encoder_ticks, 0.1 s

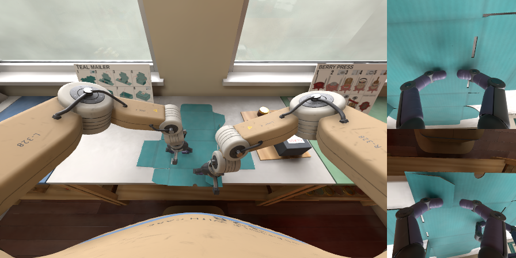R joints 79 6 -113 108 -62 -30 98, 297 -57 812, 17 16 -97, 0 99 17, 29, tips 0 -23 130, 0 22 130. L joints 83 -3 -119 75 -59 -11 78, 410 69 800, 19 0 -98, 3 100 1, 18, tips 0 18 128, 0 -17 129. Torso joints 539. Base. Head 0 52. Camera 94 -1 1402, 62 0 -79, 0 -100 0
2945,2117,761,3273,1346,1704,3166,29,0,-23,130,0,22,130,2994,2009,696,2906,1379,1918,2941,18,0,18,128,0,-17,129,539,0,0,2048,2049,2635

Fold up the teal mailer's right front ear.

2942,2119,760,3273,1352,1700,3162,29,0,-24,131,0,22,130,2993,2010,696,2907,1379,1916,2942,22,0,20,130,0,-18,130,539,0,0,2048,2050,2634
